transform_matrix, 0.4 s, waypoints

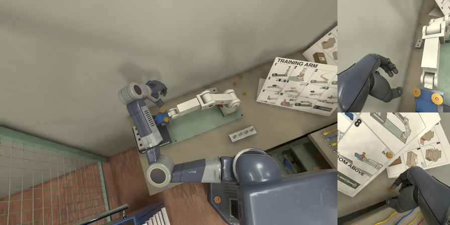R 494 -486 122, -7 -20 -98, 96 -30 -1, 13, tips 15 28 124, 15 66 125, 7 44 74, -10 40 66, -21 39 60. L 404 559 361, 0 -1 -100, -91 42 0, 34, tips 15 -22 124, 24 -71 125, 6 -71 125, -10 -40 66, -21 -39 60. Base. Camera 27 397 1065, 39 15 -91, 8 -99 -13
right matrix: 0.287 0.955 -0.069 0.494 0.934 -0.295 -0.199 -0.486 -0.211 -0.008 -0.978 0.122; gripper: 0.013; thumb: 0.015 0.028 0.124; index: 0.015 0.066 0.125; middle: 0.007 0.044 0.074; ring: -0.010 0.040 0.066; little: -0.021 0.039 0.060
left matrix: -0.422 -0.906 0.002 0.404 -0.906 0.422 -0.005 0.559 0.004 -0.004 -1.000 0.361; gripper: 0.034; thumb: 0.015 -0.022 0.124; index: 0.024 -0.071 0.125; middle: 0.006 -0.071 0.125; ring: -0.010 -0.040 0.066; little: -0.021 -0.039 0.060
base: 0.000 0.000 0.000

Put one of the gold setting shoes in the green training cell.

right matrix: 0.323 0.943 -0.082 0.530 0.916 -0.333 -0.225 -0.556 -0.240 -0.002 -0.971 0.065; thumb: 0.015 0.027 0.124; index: 0.015 0.067 0.125; middle: 0.007 0.044 0.073
left matrix: -0.413 -0.911 0.000 0.404 -0.911 0.413 -0.008 0.559 0.007 -0.003 -1.000 0.361
